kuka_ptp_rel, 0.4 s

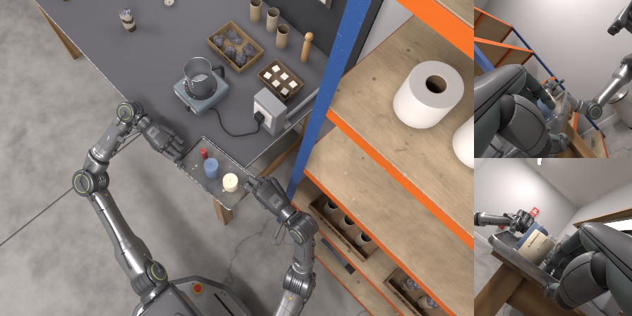R joints 84 -4 86 72 -75 -14, 559 240 12, 3 76 -65, -6 65 76, 8, tips 17 38 148, 28 64 149, 7 65 148, -12 51 66, -26 50 61. L joints 35 98 82 -5 88 120, 433 472 9, 14 -70 -70, 0 71 -71, 28, tips 18 -24 148, 18 -88 149, 7 -52 88, -12 -48 78, -25 -47 70. Torso joints 88. Camera 267 -63 1448, 22 26 -94, 74 -67 -2

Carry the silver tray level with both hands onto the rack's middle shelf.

R: GRIP(0.0)
R: SET_thumb({thumb_x 1.2, thumb_y 0.0, thumb_z 0.0})
R: SET_middle({middle_x 0.5, middle_y 0.4, middle_z 1.4})
L: PTP_REL {A1 0.01, A2 -0.01, A3 0.48, A4 -0.01, A5 -0.49, A6 0.05}
L: GRIP(26.8)
L: SET_thumb({thumb_x 0.0, thumb_y -2.0, thumb_z 0.0})
